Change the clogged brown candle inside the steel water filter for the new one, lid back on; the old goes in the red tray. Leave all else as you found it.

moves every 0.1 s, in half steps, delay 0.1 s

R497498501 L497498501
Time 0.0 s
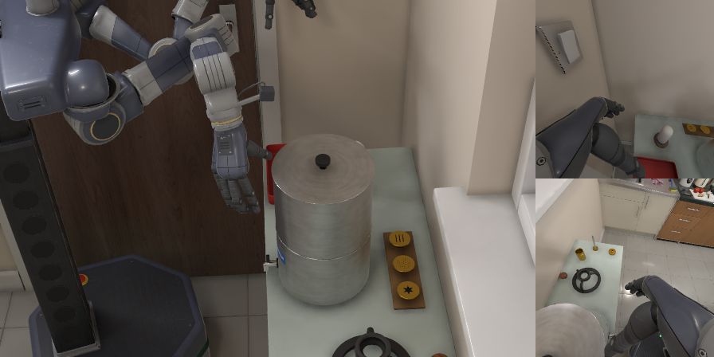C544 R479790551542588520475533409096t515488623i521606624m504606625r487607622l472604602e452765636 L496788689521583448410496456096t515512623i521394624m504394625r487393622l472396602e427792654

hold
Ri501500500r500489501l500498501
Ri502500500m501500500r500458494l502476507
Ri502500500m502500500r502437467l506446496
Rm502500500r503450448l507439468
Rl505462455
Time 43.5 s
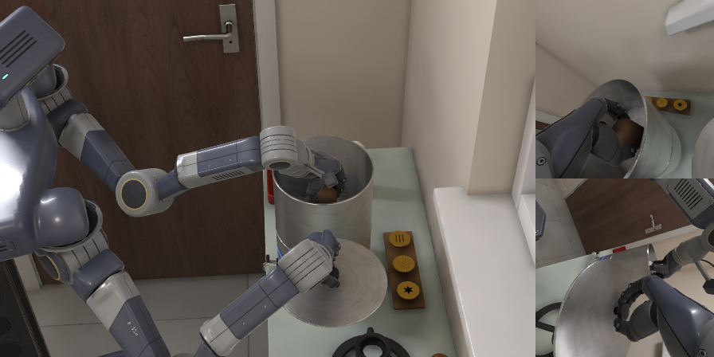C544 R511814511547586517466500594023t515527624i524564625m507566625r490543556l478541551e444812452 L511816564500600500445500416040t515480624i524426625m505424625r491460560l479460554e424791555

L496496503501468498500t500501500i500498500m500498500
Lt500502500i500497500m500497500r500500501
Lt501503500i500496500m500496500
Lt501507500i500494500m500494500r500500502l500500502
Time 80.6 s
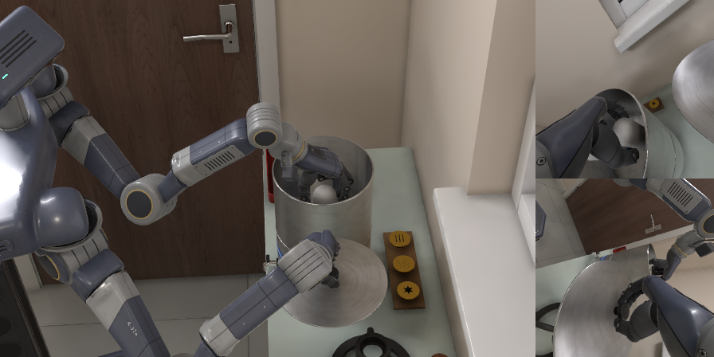C544 R511814511547587517466500594023t515527624i524564625m506566624r490543556l478541551e444812452 L511816564499600500408499462056t515489624i524418625m506418625r491460566l479461560e421807559

L497496501501396498500
L496496503501408498500
L498498504501422498500i500501500
L496498503501454498500t500491500i500509500m500509500
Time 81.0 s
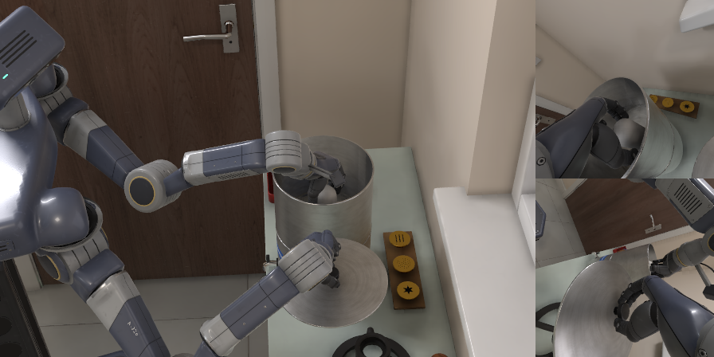C544 R511814511547586517466500594023t515527624i524564625m506566624r490543556l478541551e444812452 L511816564500600500453500412056t515489624i524418625m506418625r491460566l479461560e427793559

L496498503500494500500t500488500i500512500m500512500
L495500502497536501500t500489500i500510500m500511500
L496498503497568501500t500493499i500501500m500500499r499500499l500500499e470562485
L496500500500584500500t501479495i499507498m500505497r499500497l500500497
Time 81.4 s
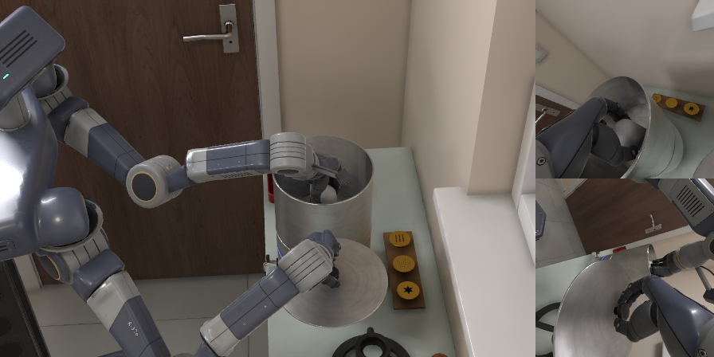C544 R511814511547587517466500594023t515527624i524564625m506566624r490543556l478541551e444812452 L511815564499600500436499423041t515483625i524426626m506427625r490460566l479461560e424798558

L496500500500590500500t502466489i498514496m500512495r500500497
L496498503500592500500t503467489i498516496m500514495r500500497l501500497
L498498504500592500500t503465488i498521495m499518494r500500497l501499497
L498498504500592500500
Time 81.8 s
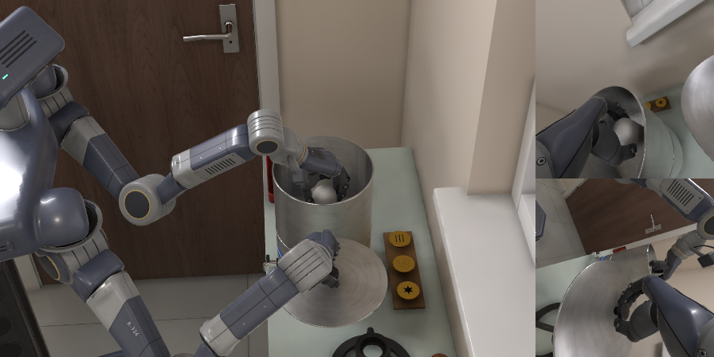C544 R511814511547586517466500594023t515527624i524564625m506566624r490543556l478541551e444812452 L511816564500600500402500480039t515479624i524425625m506426624r490460562l479461556e420808559

L499498502500592500500r500500497l500500498
L497498501499590502500m500517495r500499497l500500498
L496498503499586502500t503467490i498518496m500515496r500500498e533472532
L496498503498572499500t501483496i499509498m500508498r500500499
